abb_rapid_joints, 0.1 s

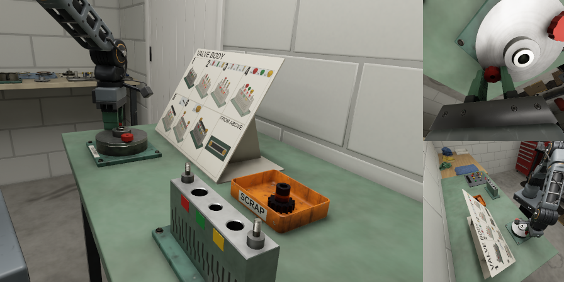R joints -35 32 93 0 55 -105, 462 283 64, 0 -1 -100, -64 -77 1, 28. Torso joints 467. Camera 154 -492 297, 62 72 -33, 77 -64 4
MoveAbsJ [-35.2,32.2,93.1,-0.4,55.1,-104.7], vmax, fine, tool0;
g_MoveTo 28.2;
Set_torso [466.8];

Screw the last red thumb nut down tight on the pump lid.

MoveAbsJ [-35.2,32.8,92.0,-0.6,55.4,-74.3], vmax, fine, tool0;
g_MoveTo 18.3;
